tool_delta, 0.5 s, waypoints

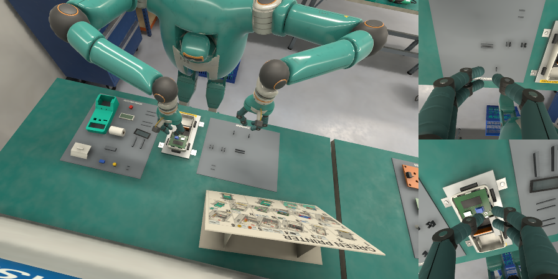R -91 682 383, -1 100 0, -89 -1 45, 12, tips 0 -15 146, 12 13 147, -12 14 146. L 188 593 373, 0 100 0, -98 0 20, 12, tips 0 15 146, 12 -14 147, -12 -14 147. Base. Camera 761, 7 89 46, 100 -8 0

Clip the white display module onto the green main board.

R500567500500500438508t500497500i500504500m500504500 L501501500501500500499t500500500i500500500m500501500 B500500500
